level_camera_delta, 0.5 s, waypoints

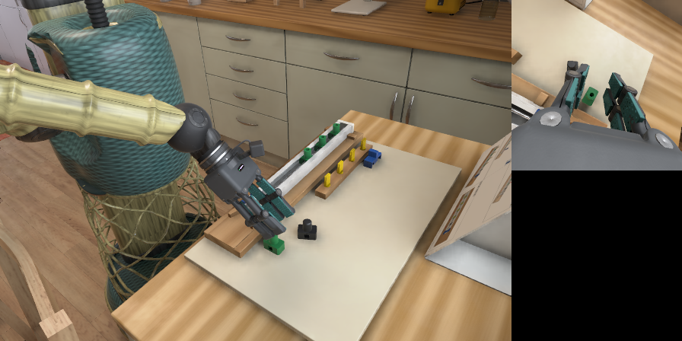R -4 491 516, 62 74 -27, -41 0 -91, 37. Base. Camera 587, -5 59 81, 100 8 0

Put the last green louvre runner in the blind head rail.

R501523500500500500500 B500500500
